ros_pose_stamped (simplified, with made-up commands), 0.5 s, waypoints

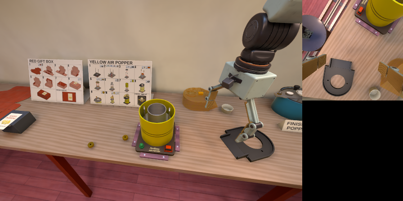R 621 129 118, -2 6 -100, 91 41 1, 176. Base. Camera 202 349 545, 77 13 -62, 14 -99 -3
pose: {position: {x: 0.6209, y: 0.1294, z: 0.1180}, orientation: {x: -0.541, y: -0.840, z: -0.022, w: 0.024}}
gripper: {position: 0.1760}
base: {forward: 0.0000, left: 0.0000, turn_left: 0.000}

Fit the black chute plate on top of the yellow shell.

pose: {position: {x: 0.6203, y: -0.0103, z: 0.0449}, orientation: {x: -0.561, y: -0.828, z: -0.002, w: -0.002}}
base: {forward: 0.0001, left: 0.0000, turn_left: 0.000}
